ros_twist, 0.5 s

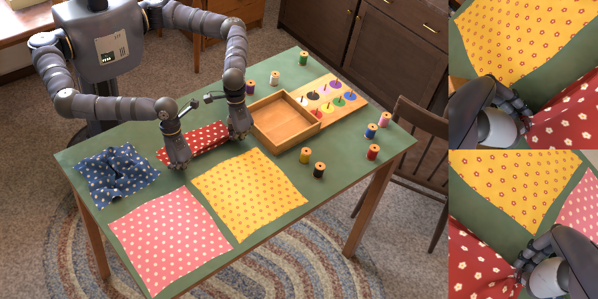R 644 -42 35, -34 -2 -94, 94 7 -34, 0, tips 15 44 122, 21 57 125, 4 53 124, -12 50 122, -27 52 110. L 642 175 33, -35 2 -94, -94 4 35, 0, tips 15 -46 122, 21 -58 125, 4 -54 124, -12 -51 122, -27 -53 110. Base. Camera 1565 -580 1310, -52 41 -75, 58 81 4

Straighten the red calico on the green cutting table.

right_twist: {linear: {x: 0.039, y: 0.001, z: -0.017}, angular: {x: 0.00, y: 0.00, z: 0.00}}
right_gripper: {position: 0.000}
right_thumb: {thumb_x: 0.000, thumb_y: 0.000, thumb_z: 0.000}
right_index: {index_x: 0.000, index_y: 0.000, index_z: 0.000}
right_middle: {middle_x: 0.000, middle_y: 0.000, middle_z: 0.000}
right_ring: {ring_x: 0.000, ring_y: 0.000, ring_z: 0.000}
right_little: {little_x: 0.000, little_y: 0.000, little_z: 0.000}
left_twist: {linear: {x: 0.038, y: -0.001, z: -0.015}, angular: {x: 0.00, y: 0.00, z: 0.00}}
left_gripper: {position: 0.000}
left_thumb: {thumb_x: 0.000, thumb_y: 0.000, thumb_z: 0.000}
left_index: {index_x: 0.000, index_y: 0.000, index_z: 0.000}
left_middle: {middle_x: 0.000, middle_y: 0.000, middle_z: 0.000}
left_ring: {ring_x: 0.000, ring_y: 0.000, ring_z: 0.000}
left_little: {little_x: 0.000, little_y: 0.000, little_z: 0.000}
cmd_vel: {linear: {x: 0.000, y: 0.000}, angular: {z: 0.000}}
